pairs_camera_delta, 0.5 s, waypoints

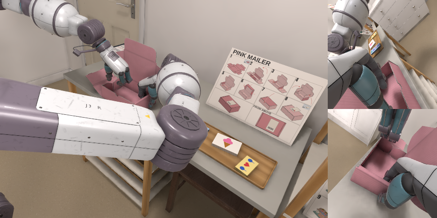R -75 -28 1046, -5 80 60, -77 -41 49, 3, tips 20 46 152, 29 69 153, 5 70 151. L -184 -109 989, 11 64 76, -81 -39 44, 50, tips 23 27 147, 29 -44 135, 7 -44 130. Base. Camera 641, 9 -79 -60

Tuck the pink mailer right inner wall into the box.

R: position x=-1 y=+2 z=+1 rotation rx=+0.0 ry=+0.1 rz=+0.1 grip=-3 thumb thumb_x=+2 thumb_y=+21 thumb_z=-8 index index_x=+0 index_y=-12 index_z=-5 middle middle_x=+1 middle_y=-12 middle_z=-7 | L: position x=+27 y=+16 z=+1 rotation rx=+0.5 ry=-0.7 rz=+0.1 grip=-4 thumb thumb_x=+0 thumb_y=+1 thumb_z=-1 index index_x=+0 index_y=+3 index_z=-7 middle middle_x=+1 middle_y=+9 middle_z=-14
